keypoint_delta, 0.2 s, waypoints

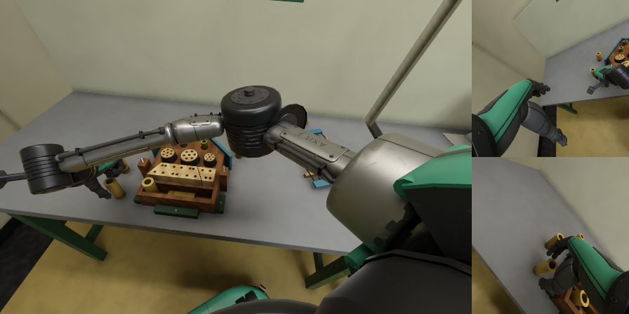R -318 436 285, 1 100 2, -24 -2 97, 51, tips 15 13 125, 24 79 125, 6 80 125, -10 40 66, -22 39 60. L -464 108 89, 0 100 0, 32 0 -95, 96, tips 15 12 123, 21 -106 124, 4 -106 125, -13 -107 122, -28 -104 102. Base. Head -28 43. Camera 504, 3 74 67, 100 -5 0

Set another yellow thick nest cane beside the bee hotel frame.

R500469499499501505501501496t500500500m500501500r500500501l500500500 L500500500 B500500500
